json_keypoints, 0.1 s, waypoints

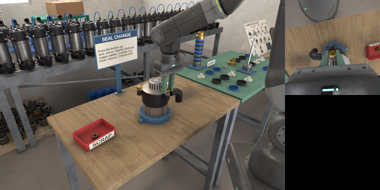R 409 -230 164, 0 0 -100, 73 68 0, 22. Camera 400 492 534, 13 -86 -49, -99 -15 -1
{"arm": {"points": [408.4, -230.7, 283.6, 393.1, -244.6, 163.5, 424.0, -216.1, 163.6]}}

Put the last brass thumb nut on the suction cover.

{"arm": {"points": [408.2, -230.2, 280.3, 401.1, -236.8, 160.3, 416.0, -223.1, 160.3]}}
